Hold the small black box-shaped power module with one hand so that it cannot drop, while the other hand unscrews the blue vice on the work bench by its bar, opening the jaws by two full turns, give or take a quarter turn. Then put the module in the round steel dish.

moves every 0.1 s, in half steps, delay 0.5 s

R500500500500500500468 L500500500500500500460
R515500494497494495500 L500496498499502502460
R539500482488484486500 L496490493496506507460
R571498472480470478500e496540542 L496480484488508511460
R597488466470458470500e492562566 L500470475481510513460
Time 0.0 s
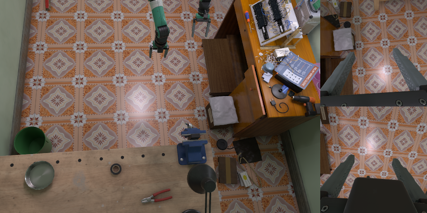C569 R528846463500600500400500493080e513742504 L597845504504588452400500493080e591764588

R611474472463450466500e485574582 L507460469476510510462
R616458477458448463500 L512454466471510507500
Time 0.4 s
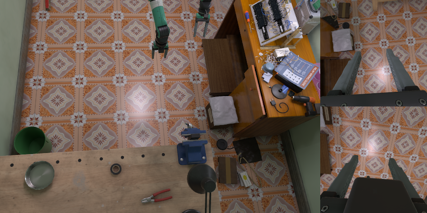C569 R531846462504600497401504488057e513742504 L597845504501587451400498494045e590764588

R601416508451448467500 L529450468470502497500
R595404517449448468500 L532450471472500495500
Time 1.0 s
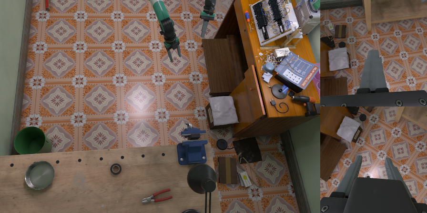C569 R558836456537589474419517445048e511756521 L600834496492574434400492503000e583764588

R533430531469476485500 L522474490486496493500
R519460520
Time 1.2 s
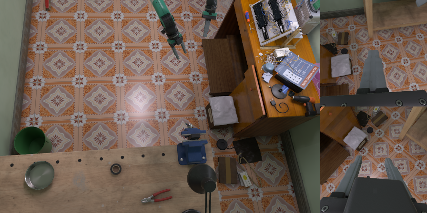C569 R565829458548581468429515431048e509760527 L602830494493569428400493503000e581763587

R508482508 L506494499
L502498500
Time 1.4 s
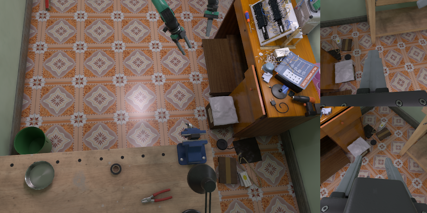C569 R572819461559572464440509421048e506763534 L605826492495564423400496503000e579763587

hold
hold
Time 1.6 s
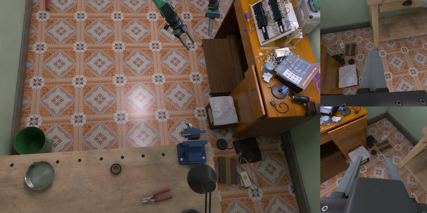C569 R575811464566564462448503415048e504765539 L608823490498559420400499502000e577763586

hold
B503498502
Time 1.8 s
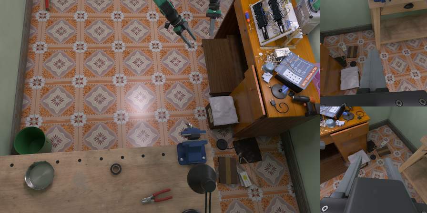C569 R577808466569561461451500413048e503765541 L609822490499558418400500501000e577763586

B507494505
B513489508
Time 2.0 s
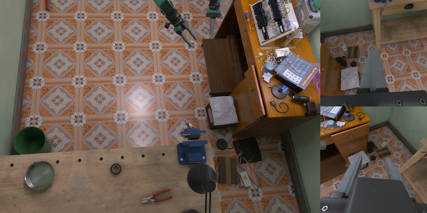C569 R577808466570561461451500413048e503766541 L609822490499558418400500501000e577763586

B518484510
B523480513
B527476517
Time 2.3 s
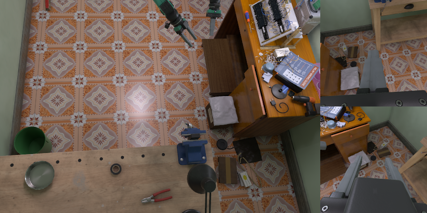C569 R577808466570561461451500413048e503766541 L609822490499558418400500501000e577763586

B532473520
B536470522
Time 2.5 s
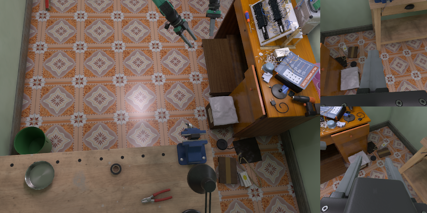C569 R577808464570561462452500412048e502766540 L608822489500558418400500500000e576763585

B540466524
B544463527
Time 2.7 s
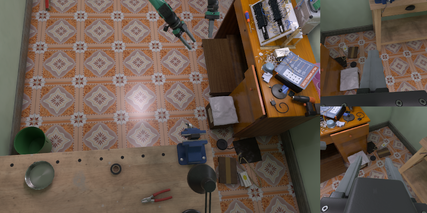C569 R575808460570561463453500411048e499766536 L606822485501557418400500499000e572763582

B547461529
B550459530
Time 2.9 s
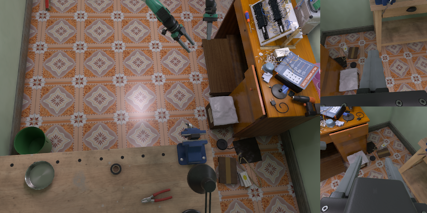C569 R573808455571561465456500410048e495766529 L603822481503558418400500496000e567763576

B552456531
B554454533
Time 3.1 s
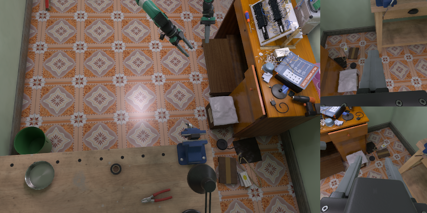C569 R570808447573561467459500409048e491766519 L600822474506557418400500493000e561763569

B556454534
B557453534
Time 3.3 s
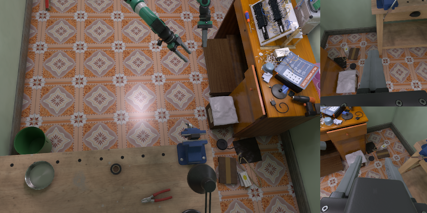C569 R567808438574561470463500407048e485766507 L596822467509557419401500489000e554763560

B557452534
B557452535
